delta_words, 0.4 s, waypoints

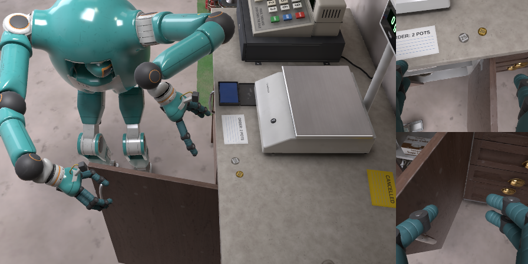R -271 1074 692, 74 67 9, 20 -10 -98, 59, tips 0 -39 146, 12 38 147, -12 38 147. L 7 934 814, 57 81 -11, -20 1 -98, 126, tips 0 75 146, 12 -74 147, -12 -74 147. Camera 1945, 0 76 66, 100 -1 0

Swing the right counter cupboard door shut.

R right 34 down 44 away 17 tipnear 1 cw 1 tipright 1 open 1t500499500i500501500m500501500 L down 1 away 1t500499500i500500500m500500501
